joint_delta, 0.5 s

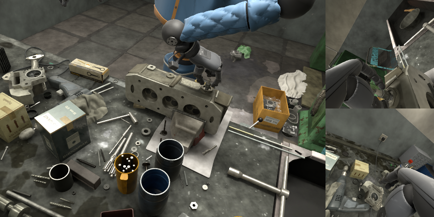R joints 106 0 -106 85 -112 74 -89, 525 79 366, 0 0 -100, 100 0 0, 96, tips 17 -13 122, 29 106 123, 6 107 125, -18 107 121. L joints 71 71 -103 115 -89 108 5, 219 421 184, -29 -12 -95, 77 -62 -16, 10, tips 17 -28 123, 25 -65 125, 6 -44 75, -13 -41 67. Torso joints 503. Camera 712 892 647, -42 -61 -68, -87 49 9

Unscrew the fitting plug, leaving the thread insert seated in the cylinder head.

R499499499499499500501500 L552465318719105562246501t499500500i500500500m500500500r500500500 T501
